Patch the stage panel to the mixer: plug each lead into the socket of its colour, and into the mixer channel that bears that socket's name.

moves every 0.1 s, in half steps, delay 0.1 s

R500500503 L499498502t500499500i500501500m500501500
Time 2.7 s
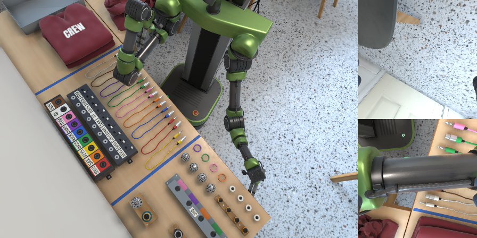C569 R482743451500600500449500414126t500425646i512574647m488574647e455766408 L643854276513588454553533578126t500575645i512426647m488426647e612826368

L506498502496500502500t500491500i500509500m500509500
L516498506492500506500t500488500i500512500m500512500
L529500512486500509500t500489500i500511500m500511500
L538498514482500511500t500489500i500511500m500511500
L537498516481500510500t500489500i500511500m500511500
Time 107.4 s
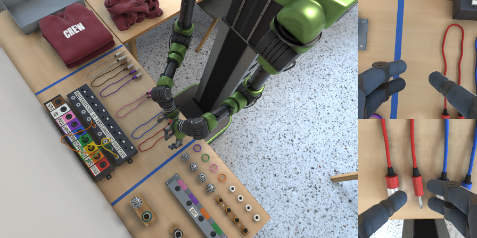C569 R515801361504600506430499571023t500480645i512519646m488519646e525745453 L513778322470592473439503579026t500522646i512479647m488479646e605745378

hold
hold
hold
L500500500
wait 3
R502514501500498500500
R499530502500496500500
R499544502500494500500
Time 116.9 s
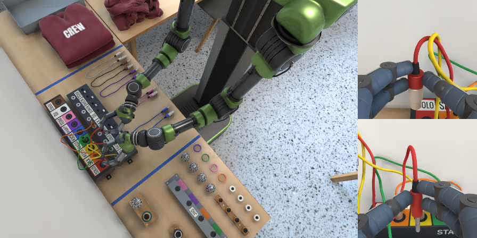C569 R436765331423504436436495577006t500486644i512508646m488510645e520745448 L442756294424521438438505578010t500513644i512487646m488484647e572741357

R491574495496502505500 L486590488
R494572495 L486584501
R495568496 L481572513t500481491m500518493
R495558496 L476552524
R497546497 L475534529
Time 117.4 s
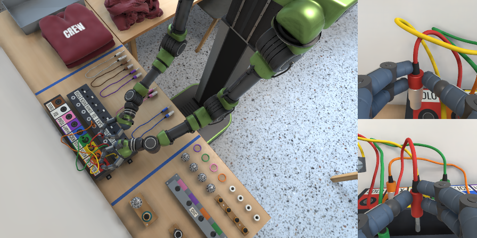C569 R434781330423500437437495577006t500486644i512508645m488510645e515744441 L438774293424517438438505578010t500513644i512487646m488484647e565739354

R498526499 L483518522
Rm500485492
L500500506
hold
hold
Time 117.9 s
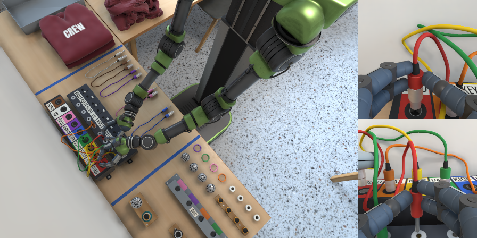C569 R433786330423500437437495577006t500486644i512508645m488510645e512743438 L435777297424517438438505578010t500513644i512487646m488484647e562737354

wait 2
R500506500499500502500 L500504503497500500500
R500514500498500506500 L500510503493500499500
R499518502 L500516503
R499518502 L500516503496500499500
R499514502 L500514503
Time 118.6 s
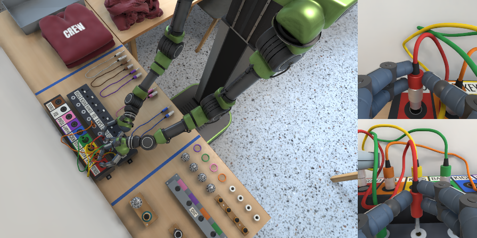C569 R433788330423498437437494577006t500486644i512508645m488510645e511742436 L435779297424516437438507578010t500513644i512487646m488484647e561737353

R502512501 L502512504
R502508501
hold
hold
hold
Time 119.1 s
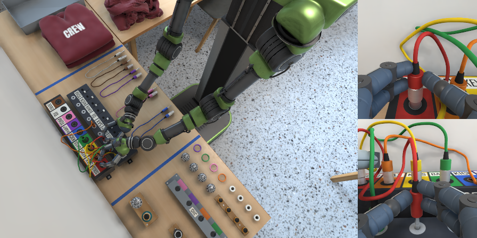C569 R433791330423497437437494577006t500486644i512508645m488510645e509741434 L434781297424515437438508578010t500513644i512487646m488484647e559736353

hold
R502508501 L502508501
R502518501 L502514501
R502524501 L503520500
R502528501 L504524501
L503520500
